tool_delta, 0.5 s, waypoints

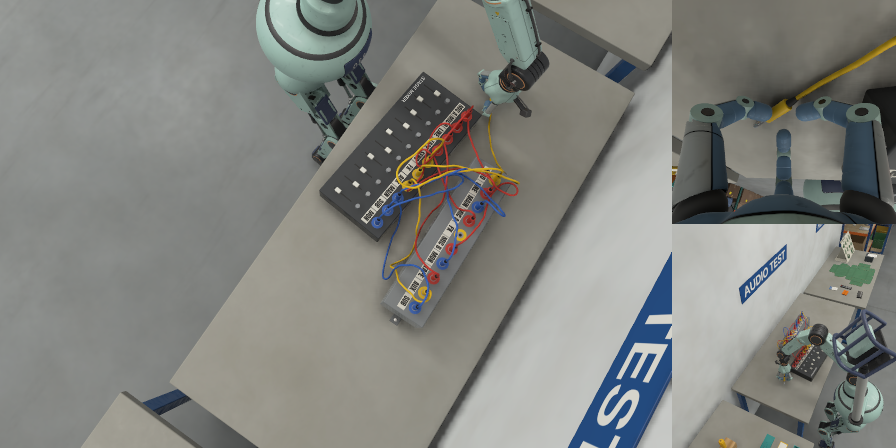R 429 1281 632, -2 98 21, -99 1 -13, 30, tips 0 -23 132, 20 11 133, -20 11 133. Base. Camera 2143, 0 98 21, 100 0 0

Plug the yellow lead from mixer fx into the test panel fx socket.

R502500510500500500501t500500500i500500500m500500500 B500500500
